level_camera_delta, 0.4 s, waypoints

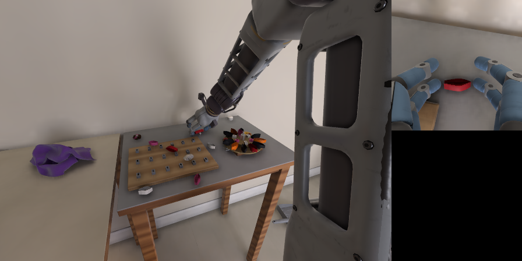R 9 315 627, -34 74 58, 85 -2 53, 52, tips 18 -34 147, 18 34 147, -18 34 146, -18 -34 146. Base. Head -19 28. Camera 344, 0 47 88, 100 0 0

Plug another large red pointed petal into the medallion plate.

R497506505458501473501t500500500i500500500m500500500r500500500 B500500500
